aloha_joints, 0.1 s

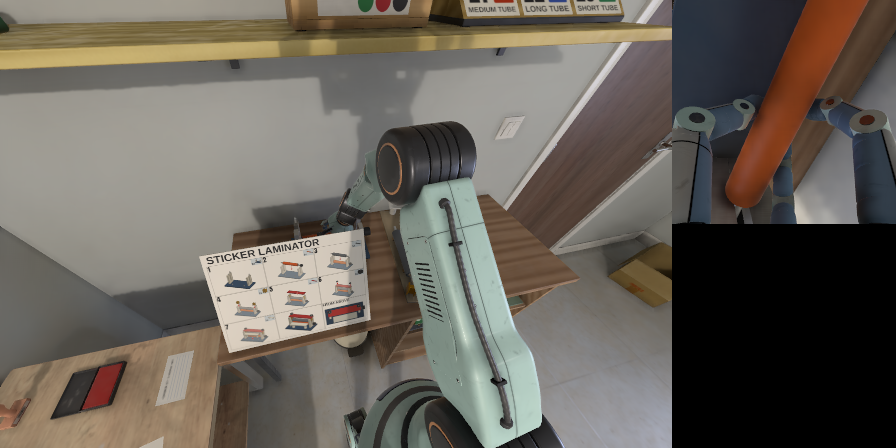R joints 0 40 101 35 15 -24, 600 43 57, 37 15 -91, 92 -16 35, 37, tips 0 -27 147, 20 15 146, -24 12 147. Torso joints 312. Base. Camera 46 188 715, 67 -19 -72, -27 -96 0
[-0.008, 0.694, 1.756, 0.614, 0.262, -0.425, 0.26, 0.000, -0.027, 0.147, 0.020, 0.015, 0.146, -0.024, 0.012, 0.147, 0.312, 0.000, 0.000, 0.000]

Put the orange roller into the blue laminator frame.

[-0.007, 0.706, 1.762, 0.653, 0.245, -0.459, 0.15, 0.000, 0.002, 0.133, 0.020, -0.005, 0.144, -0.016, 0.001, 0.142, 0.312, 0.000, 0.000, 0.000]
